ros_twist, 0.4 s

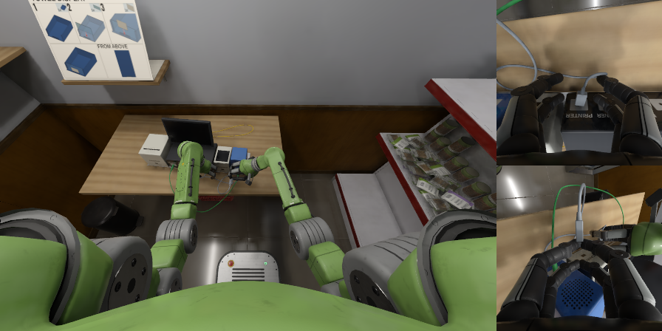R 499 74 98, 9 70 -71, 9 70 71, 0, tips 19 -6 146, 18 8 146, -18 5 145, -18 -4 145. L 535 222 43, 17 -2 -99, 13 99 0, 50, tips 18 34 147, 18 -32 147, -18 -32 147, -18 32 147. Base. Camera 103 1 809, 53 0 -85, 0 -100 0

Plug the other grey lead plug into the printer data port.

right_twist: {linear: {x: 0.000, y: 0.001, z: 0.000}, angular: {x: 0.00, y: 0.00, z: 0.00}}
right_gripper: {position: 0.000}
right_thumb: {thumb_x: 0.000, thumb_y: 0.000, thumb_z: 0.000}
right_index: {index_x: 0.000, index_y: 0.000, index_z: 0.000}
right_middle: {middle_x: 0.000, middle_y: 0.000, middle_z: 0.000}
right_ring: {ring_x: 0.000, ring_y: 0.000, ring_z: 0.000}
left_twist: {linear: {x: -0.003, y: -0.009, z: 0.019}, angular: {x: 0.00, y: 0.00, z: 0.00}}
left_gripper: {position: 0.048}
left_thumb: {thumb_x: 0.000, thumb_y: -0.003, thumb_z: -0.001}
left_index: {index_x: 0.000, index_y: 0.000, index_z: 0.000}
left_middle: {middle_x: 0.000, middle_y: 0.000, middle_z: 0.000}
left_ring: {ring_x: 0.000, ring_y: 0.000, ring_z: 0.000}
cmd_vel: {linear: {x: 0.000, y: 0.000}, angular: {z: 0.000}}
